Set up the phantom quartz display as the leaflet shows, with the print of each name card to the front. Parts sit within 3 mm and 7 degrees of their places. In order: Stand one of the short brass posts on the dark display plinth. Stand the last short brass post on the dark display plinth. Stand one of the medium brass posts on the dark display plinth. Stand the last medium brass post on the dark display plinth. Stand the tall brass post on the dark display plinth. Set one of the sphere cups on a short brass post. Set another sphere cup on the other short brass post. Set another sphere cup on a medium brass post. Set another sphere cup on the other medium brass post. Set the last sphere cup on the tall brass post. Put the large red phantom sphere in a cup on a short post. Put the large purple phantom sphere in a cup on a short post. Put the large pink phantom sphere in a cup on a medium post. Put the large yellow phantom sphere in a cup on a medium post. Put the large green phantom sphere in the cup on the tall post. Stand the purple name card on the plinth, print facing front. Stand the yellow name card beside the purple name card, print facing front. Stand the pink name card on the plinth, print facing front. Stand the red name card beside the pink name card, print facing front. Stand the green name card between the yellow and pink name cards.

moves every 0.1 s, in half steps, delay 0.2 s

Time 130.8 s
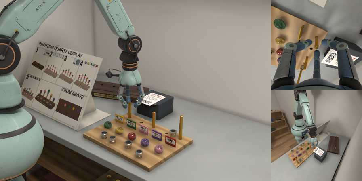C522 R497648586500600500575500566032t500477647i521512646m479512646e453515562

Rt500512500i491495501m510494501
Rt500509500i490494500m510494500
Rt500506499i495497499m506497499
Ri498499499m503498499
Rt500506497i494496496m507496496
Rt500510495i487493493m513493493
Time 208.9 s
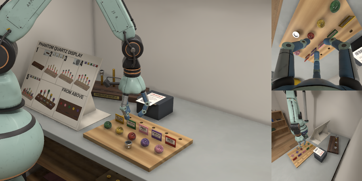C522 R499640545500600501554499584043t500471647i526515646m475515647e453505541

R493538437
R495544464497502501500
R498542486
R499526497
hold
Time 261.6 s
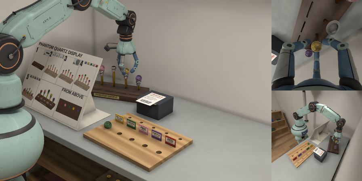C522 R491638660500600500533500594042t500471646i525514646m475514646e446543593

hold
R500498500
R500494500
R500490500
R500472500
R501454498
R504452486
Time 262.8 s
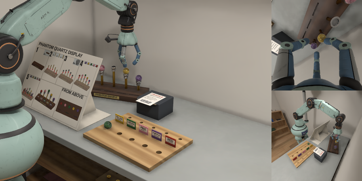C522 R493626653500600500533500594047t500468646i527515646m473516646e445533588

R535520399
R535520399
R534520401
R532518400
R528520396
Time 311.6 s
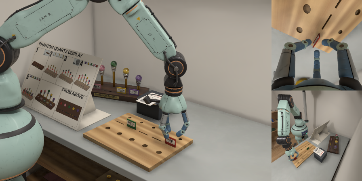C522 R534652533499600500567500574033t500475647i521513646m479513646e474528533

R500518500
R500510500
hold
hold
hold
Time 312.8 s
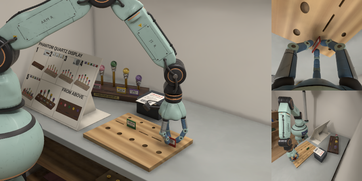C522 R534657533500600500567500574022t500482647i517510647m483510647e476531533

Rt500505500i495497500m506497500
Rt500506499i495497499m506497499
Rt500504500i495497500m506496499
R500494500t500500499i495497499m501498499
R500482500i495496499
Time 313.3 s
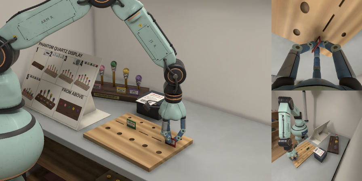C522 R534657533500600500567500574006t500489647i510506647m491506648e476531533

R500468500500498500500t500509495i492494494m510494494
R499452502t500522488i479487484m524486482
R496436509498498499500t500532479i469481470m535480468
R491420520498496499500t500532477i467479466m535478464
R481420535498496499500i466479465m535478464
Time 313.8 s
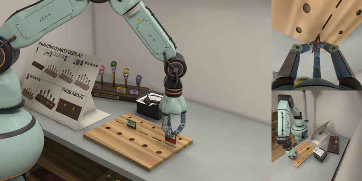C522 R534650533500600500567500575000t500490646i506504646m494504646e474526533

R470436554500496500500t500530478
R460460574500494500500
R455486585499494497500
R452498592499494497500
R449504593500492500500
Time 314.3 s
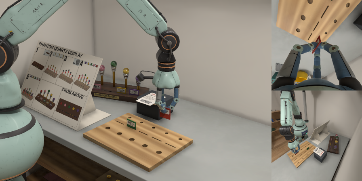C522 R527633545501600499563500577000t500492646i505505646m495505646e462513539

R447504592500492500500
R449506593499492497500
R448506595499492497500
R447504592501492498500
R446504590501492498500
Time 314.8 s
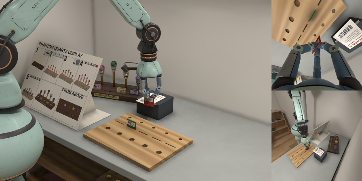C522 R514633571504600498558499582000t500492646i505505646m495505646e454510551

R444506589499492497500
R443506588499490497500
R438506588498490499500
R435504586500492500500
R434504584501492498500
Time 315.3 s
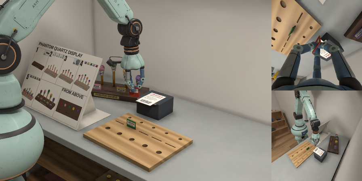C522 R499635596507600497551499586000t500492646i505505646m495505646e446510563

R433504581499492497500
R429506579499492497500
R427506578501492498500
R427506574501492498500
R425506573498492499500
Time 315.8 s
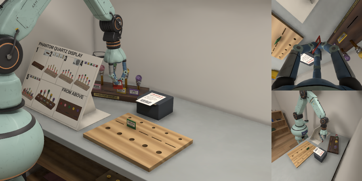C522 R481636619510599496544500590000t500492646i505505646m495505646e438512575

R424504577498492499500
R425506575501492498500
R425506575501494498500
R425508575500494500500
R425512573500494500500
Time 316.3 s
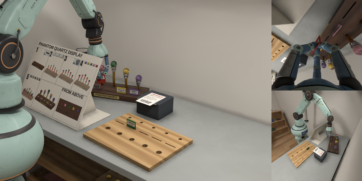C522 R460637640512599496537500593000t500492646i505505646m496505646e428516586

R434520564501496498500
R446532552501496498500
R466542535
R486546515
R496534503
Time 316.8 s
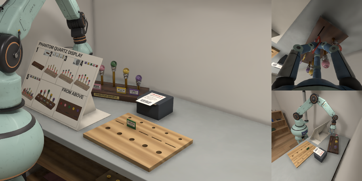C522 R442642659514599495533500595000t500492646i505505646m496505646e419526597

R500516500
hold
R500500500
hold
hold
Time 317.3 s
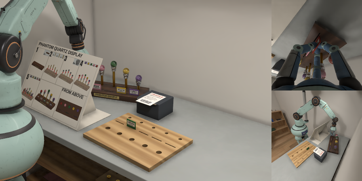C522 R440649661514599496532500595000t500492646i505505646m496505646e418531600

R501506498501502503500
R499510497500504504500
R499512497
R500512500
R497508501
R495504502502500501500
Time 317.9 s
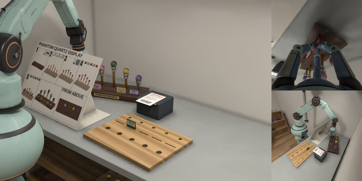C522 R440651661512599496534500594000t500492646i505505646m496505646e419532600

R500506500503500508500
R505508498504500515500
R508510497505500518500
R508512497506500516500
R505512498
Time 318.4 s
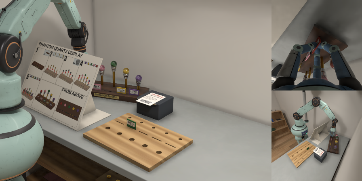C522 R440653661506600498534500594000t500492646i505505646m496505646e421533600

R503510499501500503500
hold
hold
hold
Rt500516491i481488485m520487485
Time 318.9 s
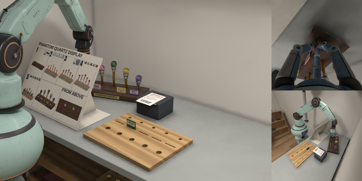C522 R441656661499600500534500594000t500492646i505505646m496505646e424534600

Rt500499500i499500500m501500500
Rt500498500i502501500m498501500
Rt500497500i503502500m497502500
Rt500491499i509504499m491505499
Rt500483500i513506500m486506500
Rt500487500m487505500
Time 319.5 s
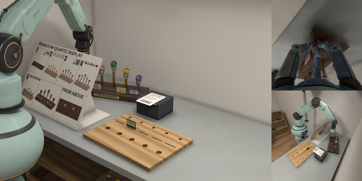C522 R441656661499600500534500594005t500488646i508507646m493507646e424534600

Rt500494501i508504501
hold
Rt500501500
Ri501500500
hold
R500498500
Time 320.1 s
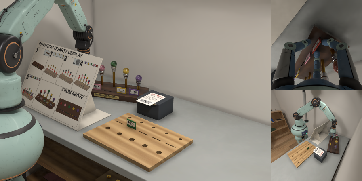C522 R441656661499600500534500594034t500475646i522513647m479512646e424534600

R500496500
R500496500
R500494500
R500480500
R501462498
R511452490
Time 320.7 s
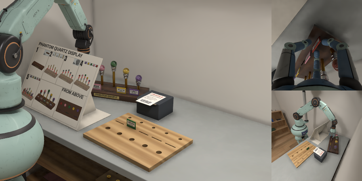C522 R441654661499600500534500594034t500475646i522513647m479512646e424533600

R526454477500502500500
R546462460500506500500
R564476444500508500500
R574486433500508500500
R577492431498508499500
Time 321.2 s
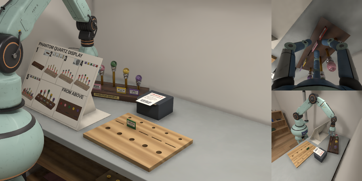C522 R448643654499600501537500593034t500475646i522513647m479512646e426524593

R580496430498510499500
R581498428498510499500
R578496429498510499500
R577496431498512499500
R579496427498512499500
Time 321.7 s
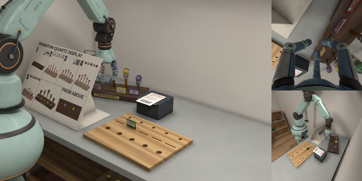C522 R470641634499600501545500589034t500475646i522513647m479512646e436518583

R575496425500512500500
R571496421500512500500
R565498416498512499500
R558498410499512497500
R549496406499512497500
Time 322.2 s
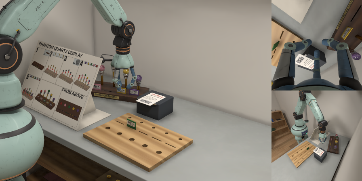C522 R490640613499600501555500584034t500475646i522513647m479512646e446516572

R534494401498510499500
R519496396498510499500
R507498397498510499500
R500504394498508499500
R498512406498506499500
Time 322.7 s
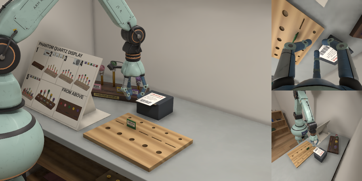C522 R499639585500600501563499577034t500475646i522513647m479512646e451511560

R497526423498506499500
R497538450
R500544478
R501536494
R500516500
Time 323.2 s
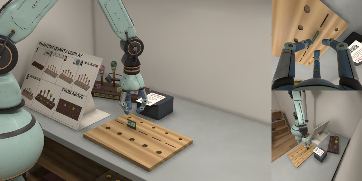C522 R499646565500600500567500574034t500475646i522513647m479512646e454510551

hold
hold
hold
R500512500
R497524501
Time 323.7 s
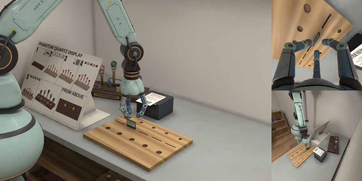C522 R499649565500600500567500574034t500475646i522513647m479512646e457512552

R499528502
R500528500
R500524500
R500518500
R500510500
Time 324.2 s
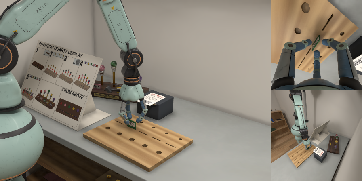C522 R499656565500600500567500574034t500475646i522513647m479512646e460516553

hold
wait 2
Rt500505500i495497500m504498500
hold
Rt500505500i495497500m504498500
Rt500505500i495497500m504498500
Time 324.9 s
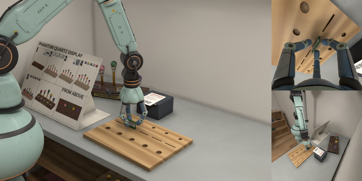C522 R499657565500600500567500574032t500476646i521512647m479512646e461518554

Rt500505500i495497500m504498500
Rt500505500i495497500m504498500
Rt500505500i495497500m504497500
Rt500505500i495497499m504497500
Rt500505500i495497499m504497500
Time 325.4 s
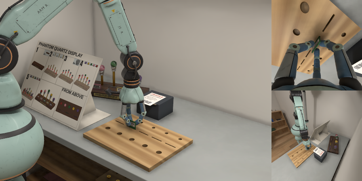C522 R499657565500600500567500574015t500485646i513508647m485509646e461518554

Rt500505500i495497500m504498500
R500494500t500499500i500499500m504498500
R500484500m505497500
R500470500t500499499i501500499m505497500
R502456501500498500500m505497499
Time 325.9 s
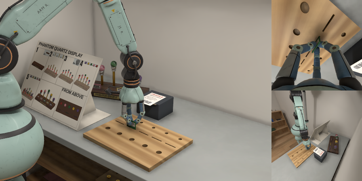C522 R499657565500600500567500574006t500489647i508506648m490506647e461518554

R503440508500496500500t500514493i484491490m514491490
R507424519500494500500t500525485i471483477m526484477
R513422533499494497500t500532477i464479464m533480464
R520436552499492497500t500530479i466480466
R526456572499490497500t500529479
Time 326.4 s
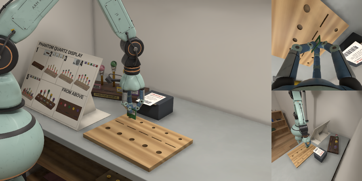C522 R499643567501600500565499576000t500490646i506504645m496503646e453509551

R529482587500490496500
R522498599500490496500
R506506603500488496500
R489508603501486494500
R471510599501486494500
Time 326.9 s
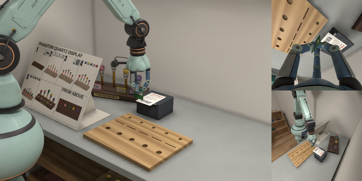C522 R506633587504600499558498581000t500491646i505504645m496503645e450509558

R458510593501486494500
R448508590503486495500
R442508585502488496500
R438508583500488496500
R434508584500488496500
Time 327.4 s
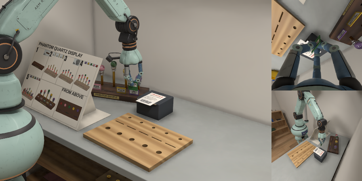C522 R498635614510600500547495588000t500491646i505504645m496503645e445514571

R434508579502490496500
R434512577502490496500
R436516578500490496500
R441524572501492498500
R453536557501494498500
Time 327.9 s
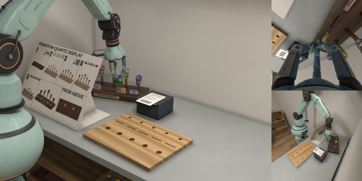C522 R481638637514599501537494593000t500491646i505504645m496503645e437518582

R471542537
R486544515
R496534503
R500516500
hold
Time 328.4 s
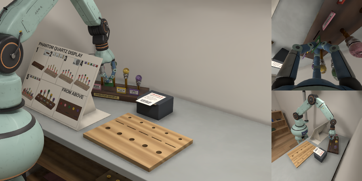C522 R470647650516599501533494594000t500491646i505504645m496503645e433527592

hold
hold
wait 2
R498504499498496495500
R496506498494494490500
R496508500
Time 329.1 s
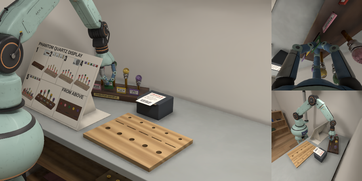C522 R470649650516599502533493594000t500491646i505504645m496503645e433528592

R497508501499500497500
R500510500
R500510500
R497506501
R495504502
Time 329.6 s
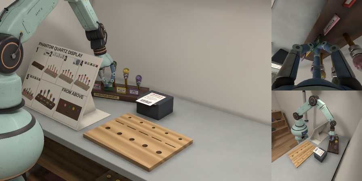C522 R470651650520598499530494595000t500491646i505504645m496503645e432530594

R500506500503500508500
R505508498506498516500
R508510497505498518500
R508512497504500515500
R505512498503500508500
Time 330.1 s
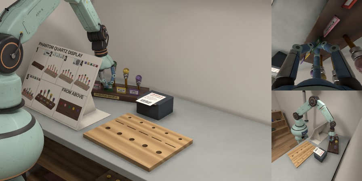C522 R469653650515599501530494595000t500491646i505504645m496503645e434531594

R503510499
hold
hold
hold
Rt500516491i481489486m519489485
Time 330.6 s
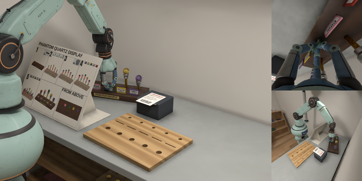C522 R470656650508600504530494595000t500491646i505504645m496503645e437533593

Rt500499500i499500500m501500500
Rt500498500i502501500m498501500
Rt500496500i503501500m497501500
Rt500490500i509504500m489505500
Rt500476500i520510501m477512500
Rt500482501i521511501m478512500
Ri514507500m486507500
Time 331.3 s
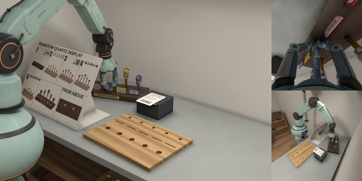C522 R470656650508600504530494595014t500482646i512508646m489507646e437533593

Rt500498500i506503500m495502500
Ri501501500
hold
R500498500
hold
R500498500
R500496500
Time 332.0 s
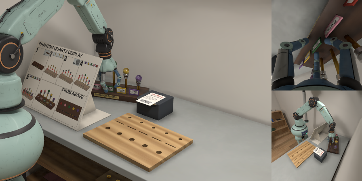C522 R470656650508600504530494595050t500467646i528517646m471516646e437533593

R500492500
R500480500
R501464498
R497444492499500502500
R495426482498500504500
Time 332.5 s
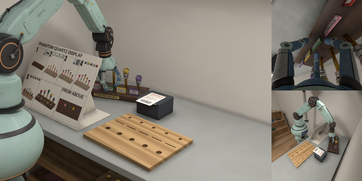C522 R471653650508600504530494595050t500467646i528517646m471516646e436531593

R492412470497502505500
R490408464497502507500
R489408464496502509500
R490414466497502507500
R491428472496502505500
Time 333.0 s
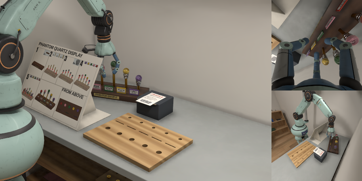C522 R469633644505600503531496595050t500467646i528517646m471516646e433517583

R493446477496500505500
R498466486
R501486494
R500498500
hold
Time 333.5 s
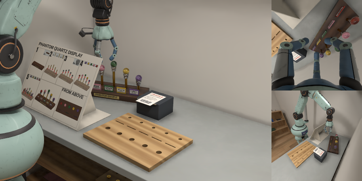C522 R466615637500600500532499595050t500467646i528517646m471516646e429506574

hold
hold
hold
hold
hold
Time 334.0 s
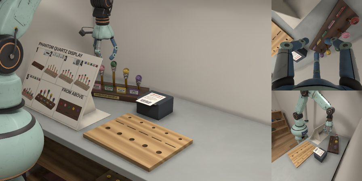C522 R466615636500600500532500595050t500467646i528517646m471516646e429506574

hold
hold
hold
hold
hold
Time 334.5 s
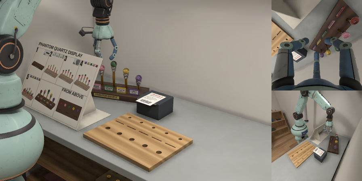C522 R466615636500600500532500595050t500467646i528517646m471516646e429506574

done
